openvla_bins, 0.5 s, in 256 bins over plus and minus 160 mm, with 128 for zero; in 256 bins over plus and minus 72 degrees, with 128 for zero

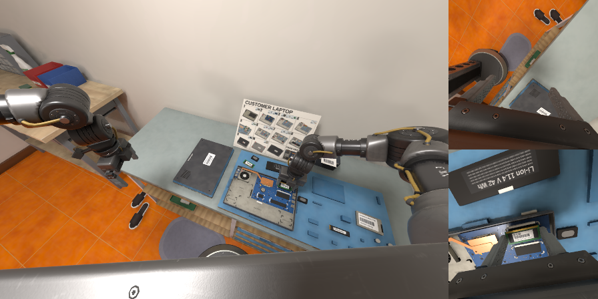R 311 181 757, 0 62 78, 93 29 -24, 67. L -362 77 571, 0 62 78, -5 -78 62, 110. Base. Camera 1582, 0 -62 -78

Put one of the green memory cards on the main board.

129 129 130 128 128 128 133 128 128 128 128 128 128 255 128 128 128
